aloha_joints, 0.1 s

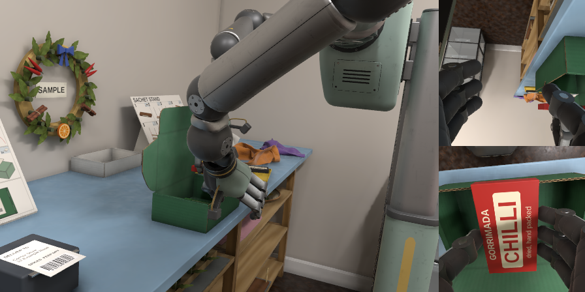R joints 95 -7 -108 98 -70 2 105, 382 107 142, 0 0 -100, -1 100 0, 56, tips 0 -40 145, 23 34 146, 0 34 146, -23 34 146. L joints 86 104 -125 126 -44 26 -74, 239 295 125, 0 -74 -67, 100 0 0, 65, tips 0 43 145, 23 -40 147, 0 -40 147, -23 -41 147. Torso joints 828. Base. Camera -25 1058 391, 38 -91 -18, -91 -40 8
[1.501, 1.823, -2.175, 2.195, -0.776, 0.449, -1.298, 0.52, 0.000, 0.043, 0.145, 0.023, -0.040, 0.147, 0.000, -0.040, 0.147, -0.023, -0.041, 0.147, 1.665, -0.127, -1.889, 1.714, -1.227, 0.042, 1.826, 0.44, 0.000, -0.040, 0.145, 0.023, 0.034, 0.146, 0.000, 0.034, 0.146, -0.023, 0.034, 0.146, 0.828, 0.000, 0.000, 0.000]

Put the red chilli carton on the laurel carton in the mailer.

[1.501, 1.823, -2.175, 2.197, -0.776, 0.448, -1.297, 0.52, 0.000, 0.042, 0.145, 0.023, -0.041, 0.147, 0.000, -0.040, 0.147, -0.023, -0.041, 0.147, 1.638, -0.129, -1.925, 1.639, -1.199, 0.038, 1.755, 0.33, 0.000, -0.031, 0.144, 0.023, 0.030, 0.146, 0.000, 0.029, 0.146, -0.023, 0.029, 0.146, 0.828, 0.000, 0.000, 0.000]
